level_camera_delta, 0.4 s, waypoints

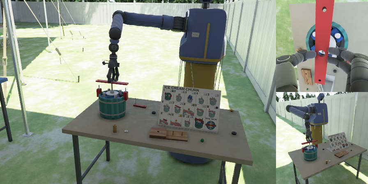R -190 552 1697, -5 99 -16, 27 17 95, 32, tips 0 -29 159, 15 26 160, -15 26 160. Base. Camera 822, 0 35 94, 100 -1 0

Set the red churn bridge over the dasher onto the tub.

R499521500500500500485t500517489i500489496m500489496 B500500500
